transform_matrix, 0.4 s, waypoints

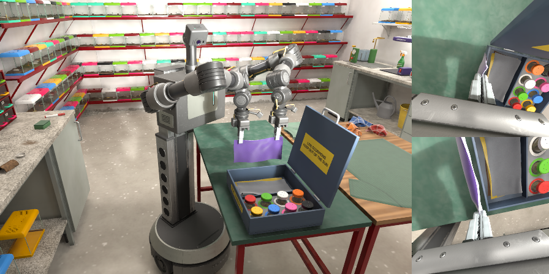R 385 1 231, 0 0 -100, 82 -57 0, 2. L 489 154 232, 0 0 -100, 82 -57 -1, 2. Base. Camera 1116 -957 799, -64 64 -42, 71 71 0
right matrix: 0.574 0.819 -0.001 0.385 0.819 -0.574 -0.003 0.001 -0.003 0.001 -1.000 0.231; gripper: 0.002
left matrix: 0.573 0.820 -0.004 0.489 0.820 -0.573 0.003 0.154 0.000 -0.005 -1.000 0.232; gripper: 0.002
base: 0.000 0.000 0.000

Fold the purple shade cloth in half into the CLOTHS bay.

right matrix: 0.574 0.819 -0.001 0.416 0.819 -0.574 -0.003 -0.024 -0.003 0.001 -1.000 0.231; gripper: 0.001
left matrix: 0.574 0.819 -0.004 0.521 0.819 -0.574 0.004 0.130 0.001 -0.006 -1.000 0.232; gripper: 0.001
